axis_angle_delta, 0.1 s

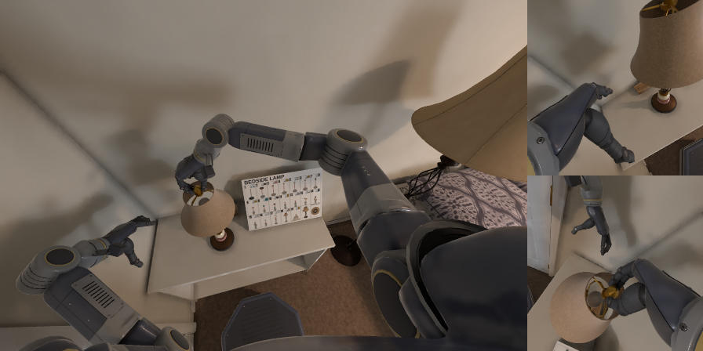R 484 120 466, 0 0 -100, 13 99 0, 18, tips 15 30 124, 24 63 125, 6 62 125, -10 42 56, -22 42 51. L 394 316 343, -2 -21 -98, -100 9 0, 96, tips 15 22 117, 21 -115 120, 4 -117 119, -12 -117 115, -28 -113 96. Base. Camera 109 -16 936, 62 -15 -77, -23 -97 0

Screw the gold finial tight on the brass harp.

right position: 0.0 0.0 -0.1; rotation: 0.00 0.01 -1.00 9.5; gripper: 0.3; thumb: 0.2 2.0 -0.6; index: -0.2 -1.1 -0.4; middle: 0.0 -0.9 -0.4; ring: -0.1 0.0 0.1; little: 0.0 0.0 0.0
left position: 0.0 0.0 0.0; thumb: 0.0 0.0 0.0; index: 0.0 -0.4 -0.3; ring: 0.0 0.0 0.0; little: 0.0 -0.1 -0.1
base: 0.0 0.0 0.0
